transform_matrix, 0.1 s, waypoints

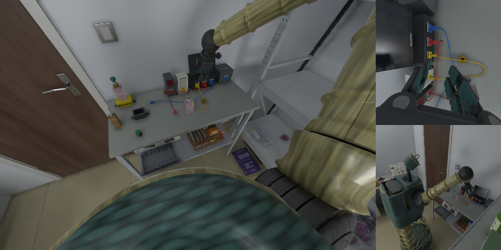R 765 -355 198, 41 -9 -91, -88 21 -42, 42. Base. Head -20 52. Camera 121 -26 614, 58 -21 -79, -34 -94 0
matrix: -0.230 -0.884 0.406 0.765 -0.973 0.213 -0.088 -0.355 -0.009 -0.416 -0.909 0.198; gripper: 0.042
base: 0.000 0.000 0.000
head: -0.347 0.908

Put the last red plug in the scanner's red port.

matrix: 0.100 -0.910 0.402 0.753 -0.990 -0.132 -0.053 -0.311 0.101 -0.393 -0.914 0.200
head: -0.335 0.895
